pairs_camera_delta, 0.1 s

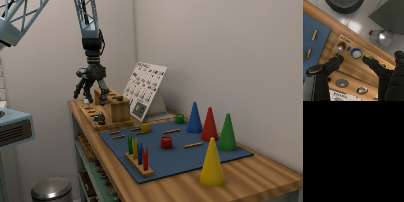R -264 -5 1342, 1 97 25, -78 -15 61, 56, tips 0 -41 175, 30 118 162, 0 38 178, -30 121 160. Base. Camera 411, -4 -97 -22

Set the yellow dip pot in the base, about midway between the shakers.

position x=+24 y=-13 z=-48 rotation rx=-0.6 ry=-5.4 rz=-0.9 grip=+1 thumb thumb_x=+0 thumb_y=+0 thumb_z=+0 index index_x=+0 index_y=+6 index_z=-4 middle middle_x=+0 middle_y=+0 middle_z=+0 ring ring_x=+0 ring_y=+4 ring_z=-3 | base forward=+0 left=+0 turn_left=+0.0
